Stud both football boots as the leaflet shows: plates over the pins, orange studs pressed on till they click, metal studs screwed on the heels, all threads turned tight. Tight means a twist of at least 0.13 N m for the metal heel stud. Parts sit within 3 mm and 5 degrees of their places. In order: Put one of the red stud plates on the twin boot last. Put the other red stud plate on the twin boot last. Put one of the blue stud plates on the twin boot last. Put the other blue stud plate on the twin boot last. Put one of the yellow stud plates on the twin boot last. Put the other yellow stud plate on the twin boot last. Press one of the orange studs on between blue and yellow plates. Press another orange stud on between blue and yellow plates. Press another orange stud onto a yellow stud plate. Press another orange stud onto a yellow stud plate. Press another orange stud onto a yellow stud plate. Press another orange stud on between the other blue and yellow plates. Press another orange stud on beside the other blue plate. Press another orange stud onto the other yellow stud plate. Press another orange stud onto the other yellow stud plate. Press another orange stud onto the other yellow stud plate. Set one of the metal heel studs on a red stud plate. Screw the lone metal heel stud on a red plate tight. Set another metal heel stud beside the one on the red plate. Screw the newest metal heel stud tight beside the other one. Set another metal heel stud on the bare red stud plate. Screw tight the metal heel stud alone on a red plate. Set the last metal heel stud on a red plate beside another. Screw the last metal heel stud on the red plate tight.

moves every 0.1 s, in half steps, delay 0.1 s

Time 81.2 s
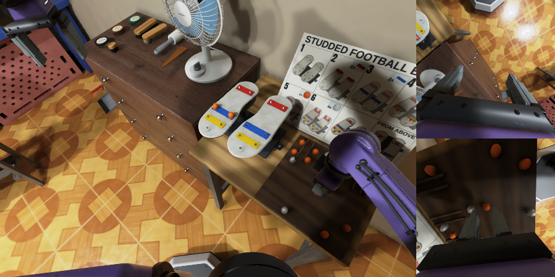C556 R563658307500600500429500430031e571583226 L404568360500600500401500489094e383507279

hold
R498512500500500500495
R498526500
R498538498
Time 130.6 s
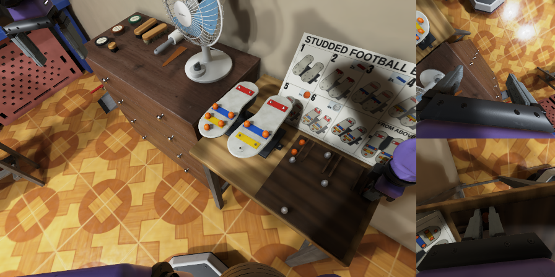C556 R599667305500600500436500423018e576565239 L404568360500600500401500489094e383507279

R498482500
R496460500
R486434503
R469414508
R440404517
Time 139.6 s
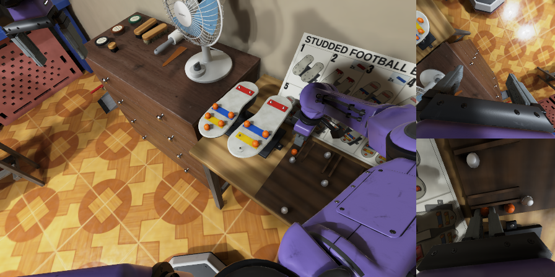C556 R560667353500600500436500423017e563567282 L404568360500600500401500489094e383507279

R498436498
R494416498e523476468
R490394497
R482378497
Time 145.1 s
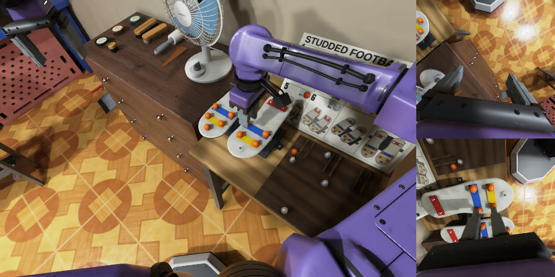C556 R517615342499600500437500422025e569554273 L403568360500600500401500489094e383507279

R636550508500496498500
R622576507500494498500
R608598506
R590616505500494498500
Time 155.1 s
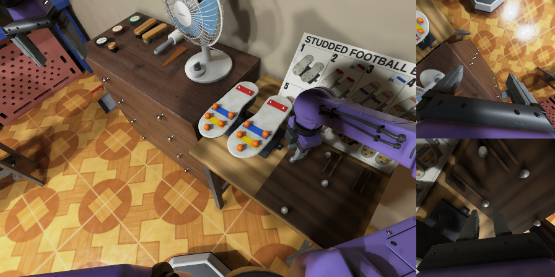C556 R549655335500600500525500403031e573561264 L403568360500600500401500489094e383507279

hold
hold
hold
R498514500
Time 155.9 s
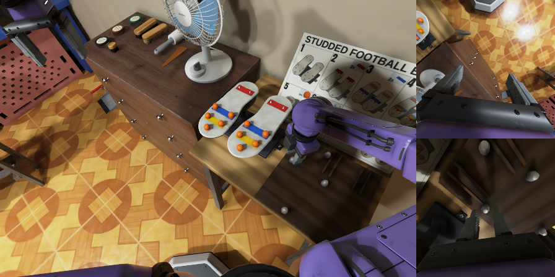C556 R549661335500600500527500404031e572562267 L404568360500600500401500489094e383507279

R498530500
hold
R500510500
hold
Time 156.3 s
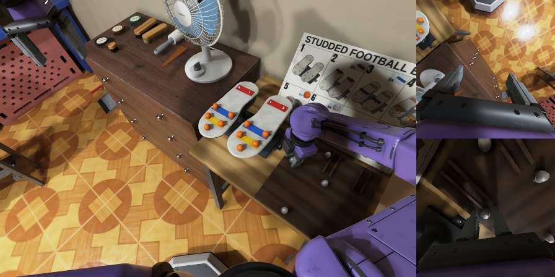C556 R549667335500600500527500404031e570564269 L404568360500600500401500489094e383507279

R500502498500500500469
R500500500
hold
hold
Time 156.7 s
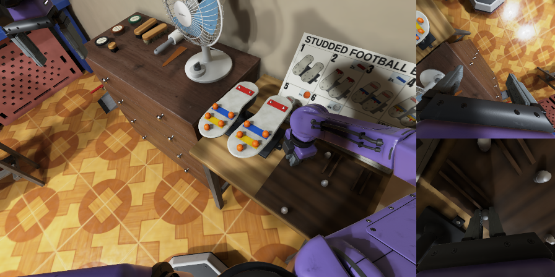C556 R550667335500600500527500404018e570564269 L404568360500600500401500489094e383507279

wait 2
R500482500
R500462500
R500434500500494500500
R498412500500486500500
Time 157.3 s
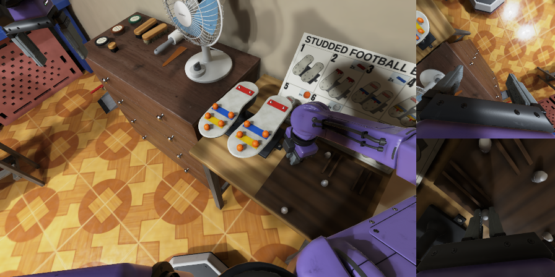C556 R550662335500600500528500404018e571563267 L404568360500600500401500489094e383507279

R494390504500472500500
R491376509498458500500
R485368519498442500500
R478366530498432500500
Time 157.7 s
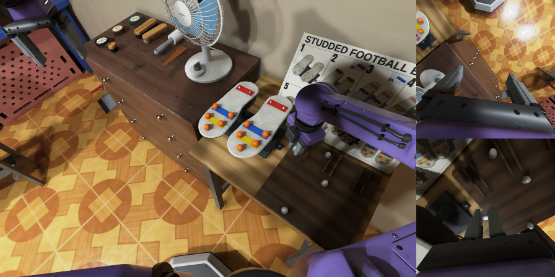C556 R549647336500600501542501409018e573561262 L404568360500600500401500489094e383507279

R466372546500424500500
R455380559500420500500
R444398574500414498500
R435414587500412498500e461478589
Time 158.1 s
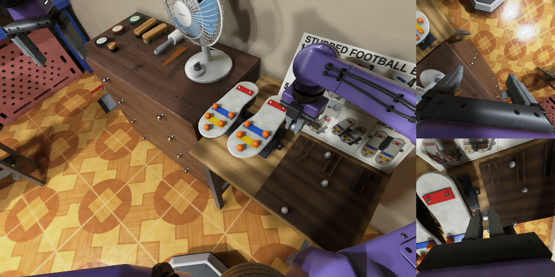C556 R543625344500600500578500438018e572556267 L404568360500600500401500489094e383507279

R426436599500412498500
R420454606500412500500
R417474610500414500500
R415490612502418500500
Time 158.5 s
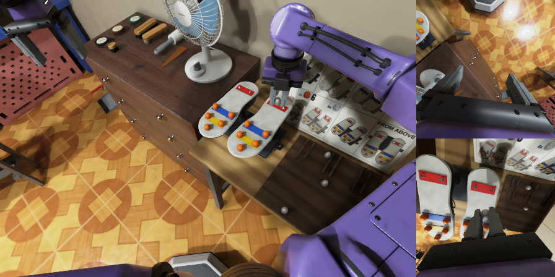C556 R531616360500600499598500482018e562553283 L404568360500600500401500489094e383507279

R415504614502424500500
R417514610502430500500e394516594
R431520593502446500500e404522575
R444520574502460500500e415524560
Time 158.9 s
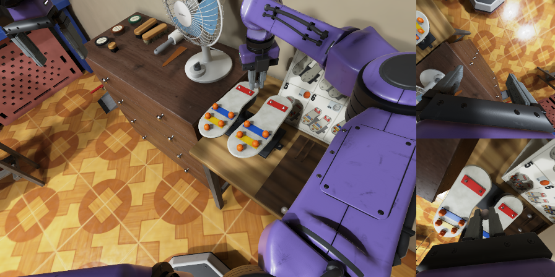C556 R518618378500600499598500521018e546555300 L403568360500600500401500489094e383507279

R453524567504472500500
R455526565502478500500
R464522551502486500500
hold
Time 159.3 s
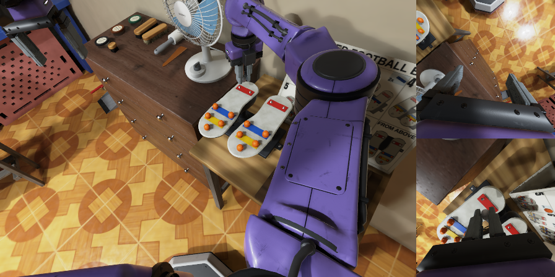C556 R512621387500600499594501534018e536557306 L404568360500600500401500489094e383507279

hold
hold
R502500498502500500500
hold
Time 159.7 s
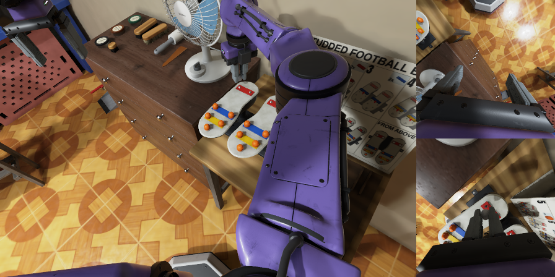C556 R510622389500600500593500536018e530559308 L404568360500600500401500489094e383507279

hold
hold
hold
R500516500
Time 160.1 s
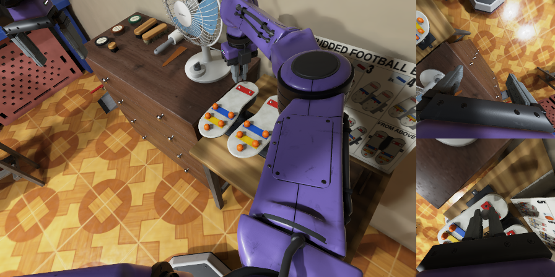C556 R509622389500600500593500536018e530559308 L403568360500600500401500489094e383507279

R500530500
R500540500
R500536500
R500528500
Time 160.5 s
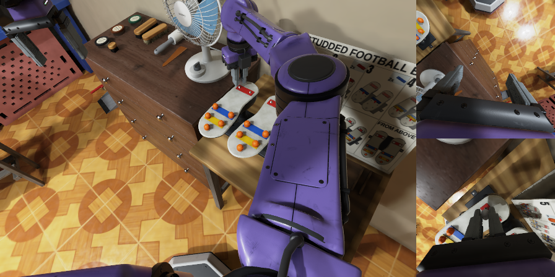C556 R510627390500600500593500536018e529561309 L404568360500600500401500489094e383507279

R500522498
R500516498
R500512500
hold
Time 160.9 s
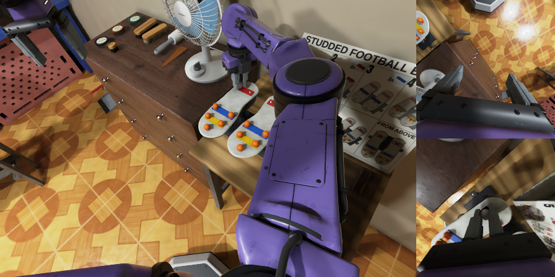C556 R510630389500600500593500536018e529562309 L404568360500600500401500489094e383507279

hold
hold
hold
R500504500500546500500
R498504500500592500500e498500504
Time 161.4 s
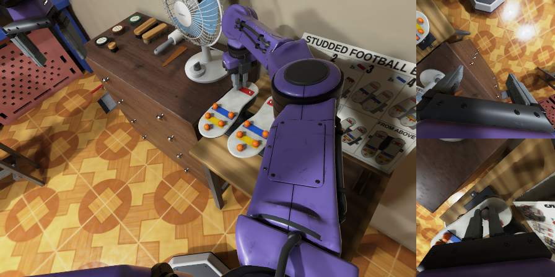C556 R510630389500600500593500536018e529562309 L404568360500600500401500489094e383507279

R498504500500630500500
R498504500500644500500
R498502500500650500500
R500502500500652502500e498490502
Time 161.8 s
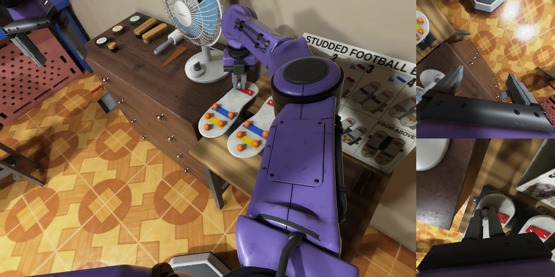C556 R510630389500600501598500481017e529561309 L404568360500600500401500489094e383507279

R500502500500652502500
R500502500500652502500
R500502500498650502500
R500502500498650502500e492492503
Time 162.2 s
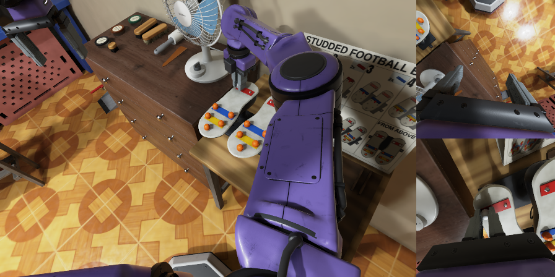C556 R509630389500600501552500415017e528559309 L404568360500600500401500489094e383506279

R500502500500650500500
R500502500500652500500
R500502500500652500500
R500502500500652500500e494490502
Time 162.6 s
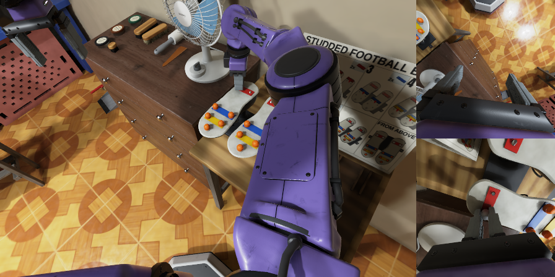C556 R509630390500600500463500407017e527556309 L403568360500600500401500489094e383507279

R500502500500650500500
R500502500500650502500
R500502500500650502500
R500502500500652502500e494492502
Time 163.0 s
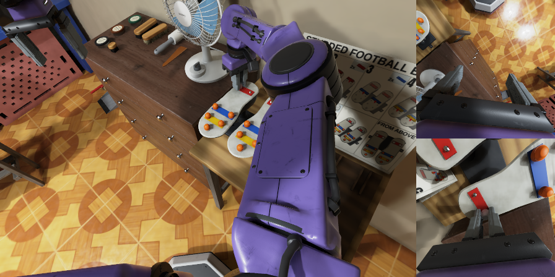C556 R510630390500600500407500464017e526554310 L404568360500600500401500489094e383506279

R500502500500652502500
R500502500500652502500
R500502500500650502500
R500502500500650502500
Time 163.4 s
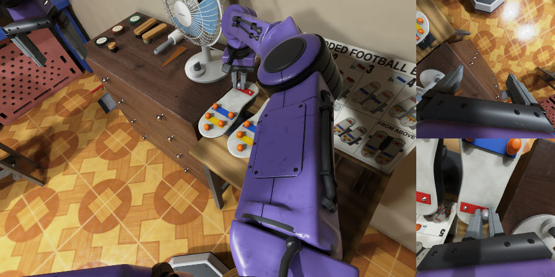C556 R510630390500600500410500544017e524553310 L404568360500600500401500489094e383507279

R500502500500650500500e492492501
R498502500500652500500
R498502500500652500500
R498502500500644502500
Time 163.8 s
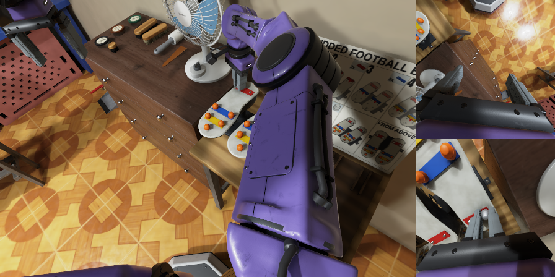C556 R510631390500600500472500596017e523551310 L404568360500600500401500489094e383507279

R498502500500604502500
R500502500500560500500
hold
hold
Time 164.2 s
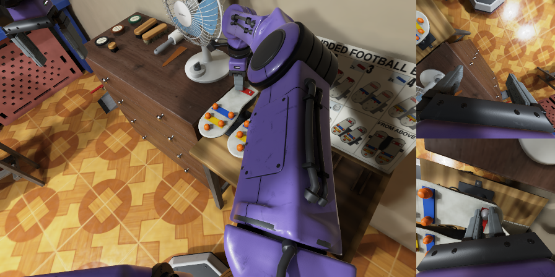C556 R510631389500600500526500597017e521550311 L404568360500600500401500489094e383507279

hold
hold
R498502500500500500511
hold
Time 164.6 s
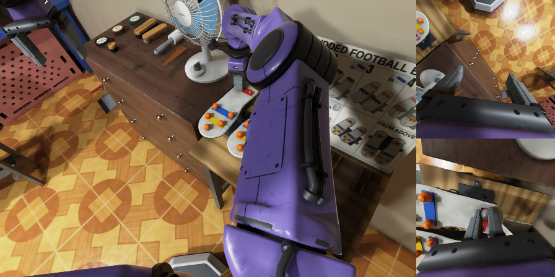C556 R510631389500600500528500596019e521549311 L404568360500600500401500489094e383507279

hold
hold
R500498500500490500500
R500496500500474500500
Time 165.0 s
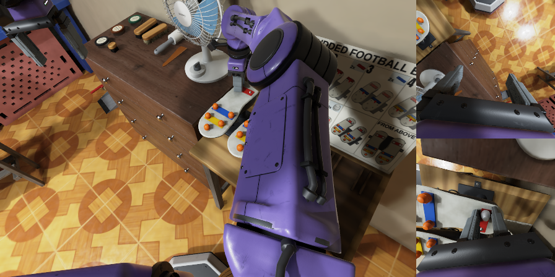C556 R509631389500600500527500596028e521549311 L403568360500600500401500489094e383507279

R500496500500444500500
R500498500500408500500
R500500500500380500500e514514497
R500500500500364500500
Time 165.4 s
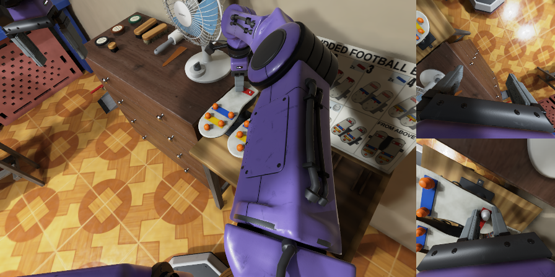C556 R509631390500600500496500600028e521550311 L403568360500600500401500489094e383507279

R502500500500356500500
R500500500500354500500
R500500500500354500500
R500500498500354500500e514514495
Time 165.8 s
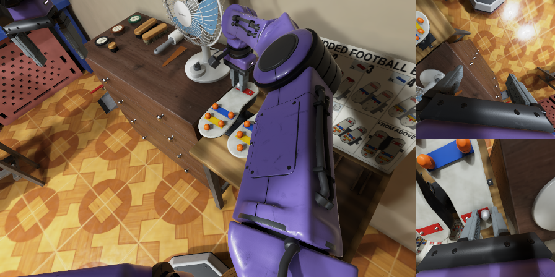C556 R509631390500600500427500568028e524552310 L404568360500600500401500489094e383507279

R500500498500354500500
R500500500500354500500
R500500500500354498500
R500500500500352498500
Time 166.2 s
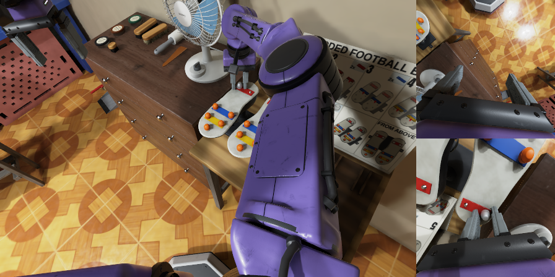C556 R510631389500600500400500495028e525554310 L404568360500600500401500489094e383507279

R500498500500352500500e508514497
R500500500500352500500
R500500500500354500500
R500500500500354500500
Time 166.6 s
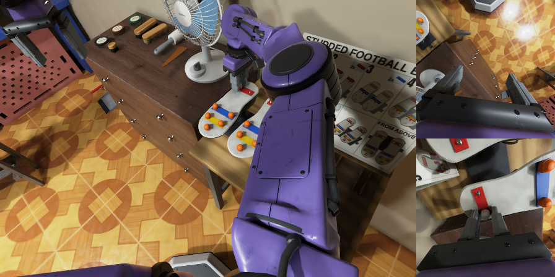C556 R509631390500600500442500418028e526557310 L403568360500600500401500489094e383507279

R500500500500354500500e508514499
R500500498500354500500
R500500500502354500500
R500498500502354500500
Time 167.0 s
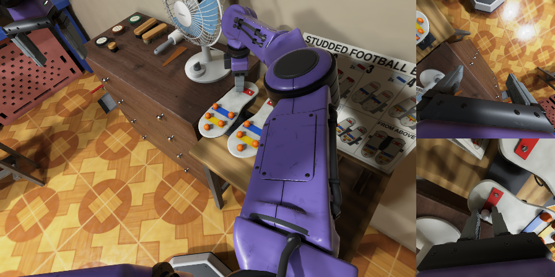C556 R510631389500600500518500402028e527559309 L403568360500600500401500489094e383507279

R500500500502352500500e506514498
R500500500500352500500
R500500500500354500500
R500500500500354498500
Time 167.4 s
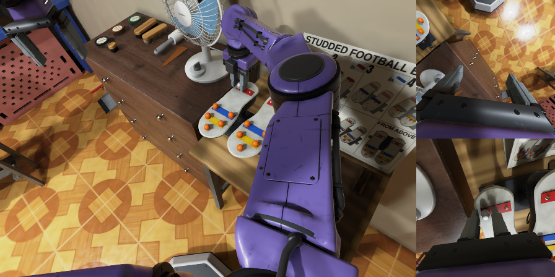C556 R510630390500600500583500445028e528560309 L404568360500600500401500489094e383507279

R500500500500378498500
R500500500500420500500e502510496
hold
R500500500500486500500
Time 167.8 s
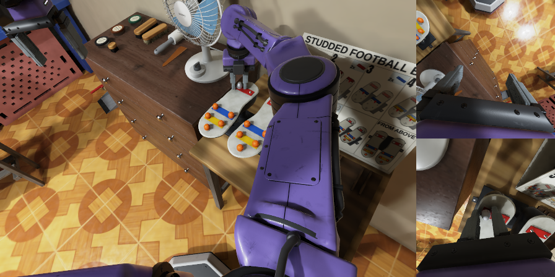C556 R509630390500600500600500494028e528561309 L404568360500600500401500489094e383507279

R500500500500496500472
hold
hold
hold
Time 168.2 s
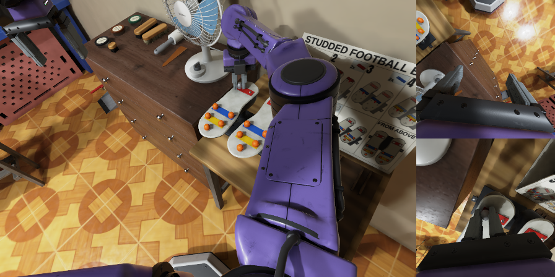C556 R510631390500600500600500497018e528562309 L404568360500600500401500489094e383507279

R498500498500526500500
R498500498500570500500
R498500498500610500500
R498500498500636500500e500488498
R498500498500646500500
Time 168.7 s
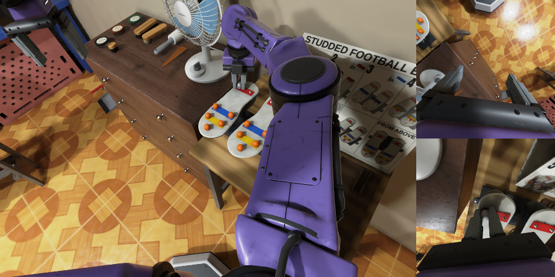C556 R510631390500600500595500469018e528561309 L404568360500600500401500489094e383507279

R498500500500650500500
R498500500500652500500e496492500
R498500500500652500500
R498500500500652500500
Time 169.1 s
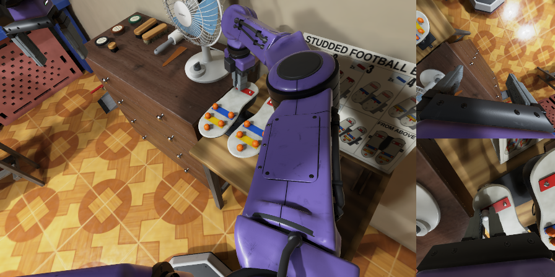C556 R510631390500600500534500406018e527559309 L404568360500600500401500489094e383507279

R498500500500652500500
R498500500500650500500e498490498
R498500500500650500500
R498500500500652500500
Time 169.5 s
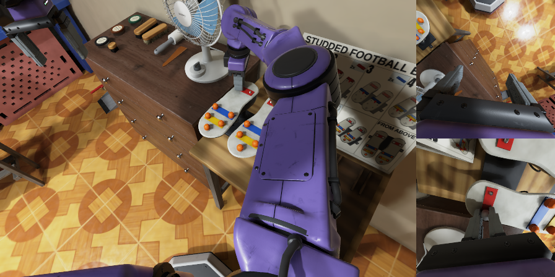C556 R510631389500600500454500411018e526557310 L404568360500600500401500489094e383507279

R498500500502652500500
R498500500502652500500
R498500500502650500500e498486500
R498500500500650502500
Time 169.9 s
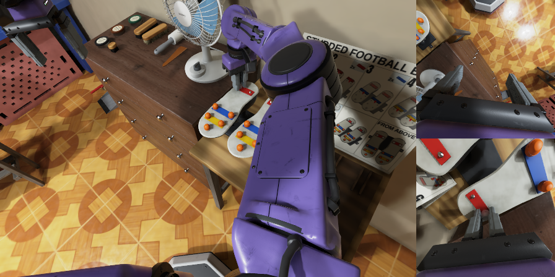C556 R510631389500600500407500464018e526555310 L404568360500600500401500489094e383507279

R498500500500652502500
R500500500500652502500
R500500500500652502500
R500500500500652500500e492488499
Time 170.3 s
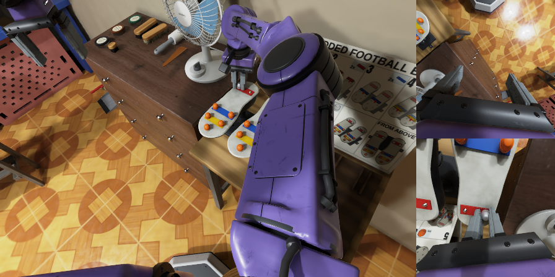C556 R510631389500600500410500544018e524553310 L404568360500600500401500489094e383507279

R500500500500652500500
R500500500500650500500
R500500500500650500500
R500500500500626500500
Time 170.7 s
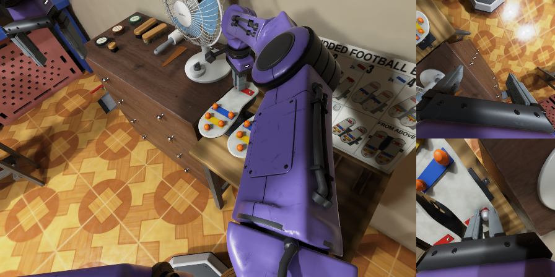C556 R510631389500600500481500598018e522550310 L404568360500600500401500489094e383507279

R500500500500584500500
hold
hold
hold
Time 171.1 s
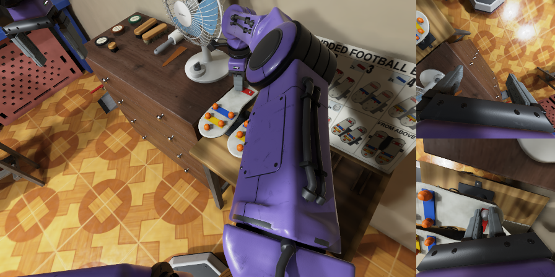C556 R510631389500600500527500596018e521549311 L403568360500600500401500489094e383507279

hold
R500500500500500500510
hold
hold
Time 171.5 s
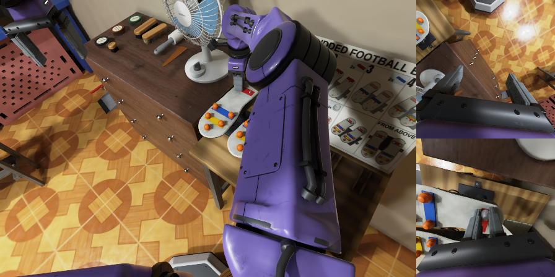C556 R510631389500600500528500596028e521549311 L404568360500600500401500489094e383507279

hold
R500498500500492500500e504504500
R500498500500454500500e510508497
R500498500500410500500
R500500500500374500500
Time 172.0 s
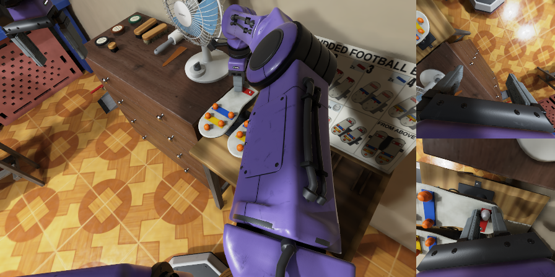C556 R509631390500600500522500597028e521550311 L403568360500600500401500489094e383507279

R500500498500356500500
R500500498500350500500
R500500500500348500500e512514495
R500500500500350500500
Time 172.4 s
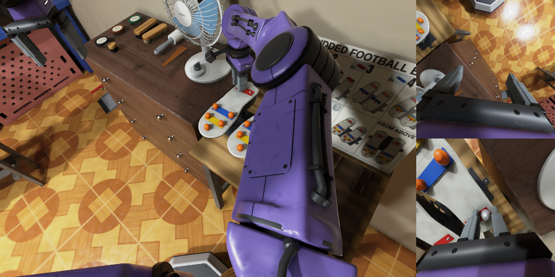C556 R509631389500600500444500583028e523552310 L404568360500600500401500489094e383507279

R500500500500350500500
R500500500500350500500e510516497
R498500500502348500500
R500500500502348500500
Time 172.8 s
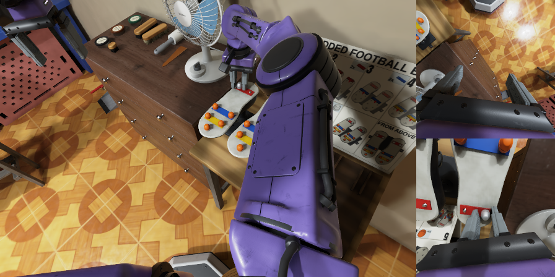C556 R509631390500600500403500525028e525554310 L404568360500600500401500489094e383507279

R500500500500348500500
R500500500500350498500e506516498
R500500500500350498500
R500500498500350498500
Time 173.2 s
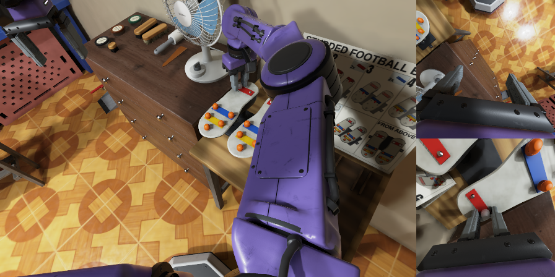C556 R509631390500600500422500437028e526557310 L404568360500600500401500489094e383507279

R500498500500348500500
R500500498500348500500e508514497 Le500500502
R500500500500348500500
R500500500500350500500
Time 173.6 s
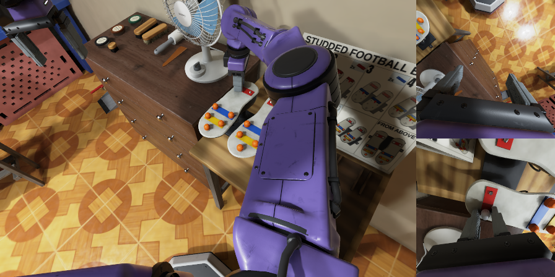C556 R509631389500600500494500400028e527558309 L404568360500600500401500489094e383507279

R500500500500350500500
R500500500500350500500e504512496
R500500500502348500500
R500500500502348500500
